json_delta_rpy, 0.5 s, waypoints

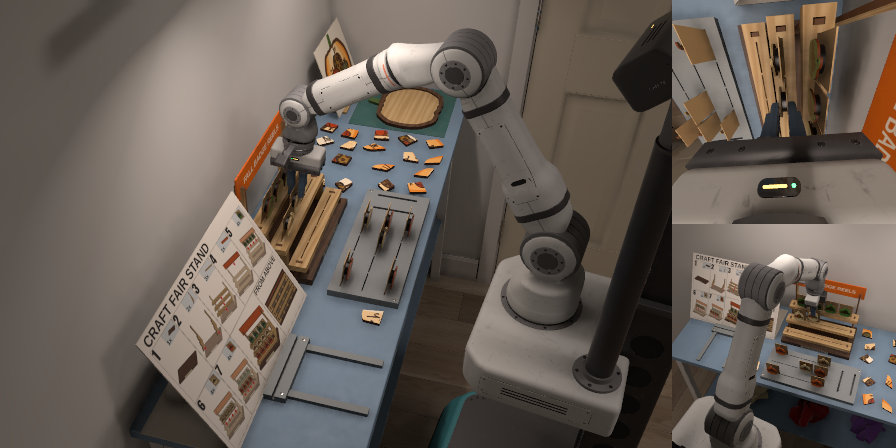R 627 -22 949, 9 0 -100, 99 13 9, 12. Camera 1 1181 2010, 31 -69 -65, -92 -40 -1

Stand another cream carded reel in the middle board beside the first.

{"arm": {"position": {"x": 0.0, "y": 0.0, "z": -4.0}, "rotation": {"roll": 0.0, "pitch": 0.4, "yaw": 0.2}, "grip": 0.00}}
